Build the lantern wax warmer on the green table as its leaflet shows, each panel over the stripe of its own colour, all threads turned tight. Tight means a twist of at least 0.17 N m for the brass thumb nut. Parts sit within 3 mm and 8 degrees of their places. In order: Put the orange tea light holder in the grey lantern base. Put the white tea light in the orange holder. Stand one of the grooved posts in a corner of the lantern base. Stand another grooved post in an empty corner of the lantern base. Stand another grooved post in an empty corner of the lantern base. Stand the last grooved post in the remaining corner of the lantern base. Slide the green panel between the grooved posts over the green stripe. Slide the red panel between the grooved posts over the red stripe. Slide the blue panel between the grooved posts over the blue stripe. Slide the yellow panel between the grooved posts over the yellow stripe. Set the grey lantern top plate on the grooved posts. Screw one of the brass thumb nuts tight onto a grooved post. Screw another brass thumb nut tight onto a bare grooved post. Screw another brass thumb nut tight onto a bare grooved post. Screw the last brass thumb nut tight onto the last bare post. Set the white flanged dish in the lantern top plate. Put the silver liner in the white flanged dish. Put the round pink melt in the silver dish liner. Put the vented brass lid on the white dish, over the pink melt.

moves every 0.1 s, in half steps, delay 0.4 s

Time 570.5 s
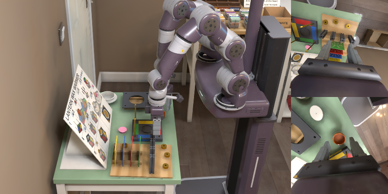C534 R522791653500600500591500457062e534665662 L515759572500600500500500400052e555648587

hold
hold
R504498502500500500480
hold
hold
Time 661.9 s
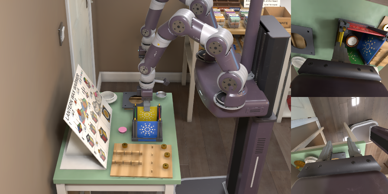C534 R505780726500600500600500502048e533660715 L505781636500600500501500400002e539665622

hold
hold
hold
R503500482 L502480500
R503502462 L504460498
R505506434 L506450488
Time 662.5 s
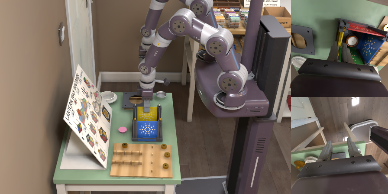C534 R505780726500600500600500502048e533660715 L505781636500600500501500400016e539665622

R505508414 L509454474500500500521
R506510398 L514468450500498500500
R504512390 L521480429
R504514392 L528486407500496500500
R506514398 L532486391500494500500
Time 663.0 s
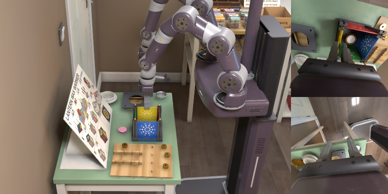C534 R505781719500600500600500502048e532660710 L505775636499600500501500400016e543660620

R505514414 L535488383500494498500
R505516434 L535492383498494498500
R502522458 L534504385498494500500
R503526478 L534516387498494500500
R500518492 L532526387496494500500
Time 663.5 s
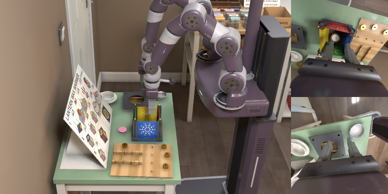C534 R506786689500600501600500502048e528663689 L511769612499600501504501400037e550652604

R502506498 L532534389496496500500
L532538395496496500500
L530538405496496500500
L523528429
L514518454
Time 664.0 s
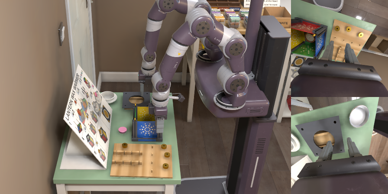C534 R506791681500600500600500502048e525667685 L519772582499600501510502400037e551654588

L507510476
L504502492
hold
hold
hold
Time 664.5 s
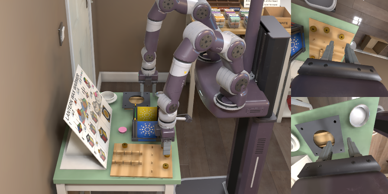C534 R506791681500600500600500502048e525667685 L524780563499600501512501401037e550659577

hold
R502500502 L500500502
hold
hold
L502498502
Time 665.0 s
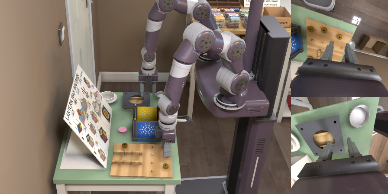C534 R506791681500600500600500502048e525667685 L525780562500600500512500401037e550659576

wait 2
R498516504
R496532504
R496538504
R498532502
R502518502
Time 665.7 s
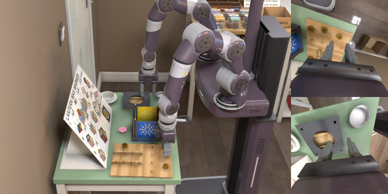C534 R506791681500600500600500502048e525667685 L525780562499600500512500401037e549659577

hold
hold
R502498500500500500472
hold
hold
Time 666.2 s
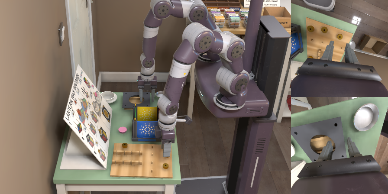C534 R505799682500600500600500502048e520674685 L525780562500600500512500401037e549659577

hold
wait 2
R500482500
R502464498
R503448482
R507438466
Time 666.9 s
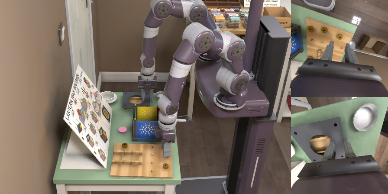C534 R505799682500600500600500502030e520674685 L525780562500600500512500401037e549659577

R508426446
R509422430
R509420422500500500500
R511424416
R513434410
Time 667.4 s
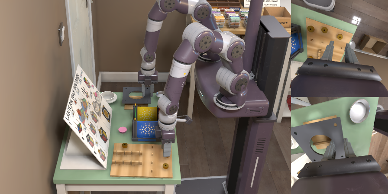C534 R506785675500600500600500502030e529663681 L525780563500600500512500401037e549659577

R514448402
R512464394
R514478394
R514488406
R511496422
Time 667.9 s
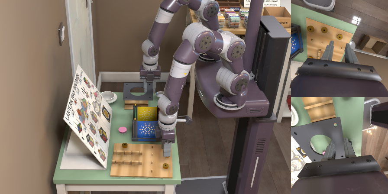C534 R509767652500600501600500502030e542653671 L525780562500600500512500401037e549659577

R508500436
R508502442
R508506442
R508510446
R506516458
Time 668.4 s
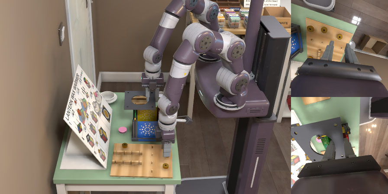C534 R511765630500600501600500502030e544655662 L525780562500600500512500401037e549659577

R505518472
R504512488
R502502498
hold
hold
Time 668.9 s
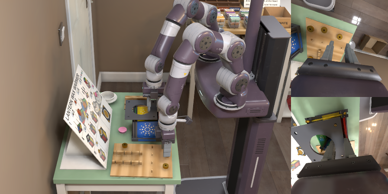C534 R513769616501600500600499502030e544661652 L525780562500600500512500401037e549659577

R515498515
R529498529500502502500
R535498535
R531498531
R519498519
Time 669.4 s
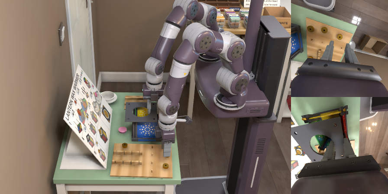C534 R514769616500600500600500502030e544661652 L525780562500600500512500401037e549659577

hold
hold
hold
hold
R502500504
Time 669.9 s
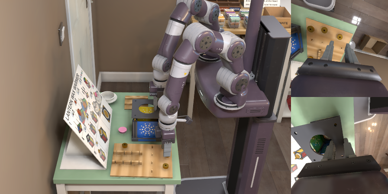C534 R520770622500600500600500501030e547658655 L525780562500600500512500401037e549659577

R502504502
R502506502
R502504502
R502504502
R502506502
